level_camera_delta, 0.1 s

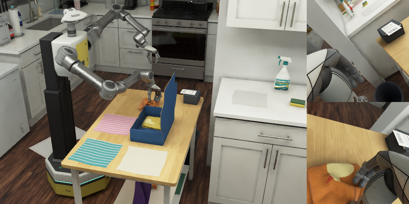R -7 1192 2399, -17 98 -13, 77 21 60, 36, tips 14 25 134, 25 77 136, 7 77 135, -11 77 131. L -2 1034 2796, 9 100 -2, -97 9 21, 26, tips 15 -29 134, 25 -72 136, 7 -72 135, -11 -72 131. Base. Camera 1245, 0 45 89, 100 0 0

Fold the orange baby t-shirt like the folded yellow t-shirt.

R500503500500500500501t500500500i500500500m500500500r500500500 L500500500t500500500i500500500m500500500r500500500 B500500500
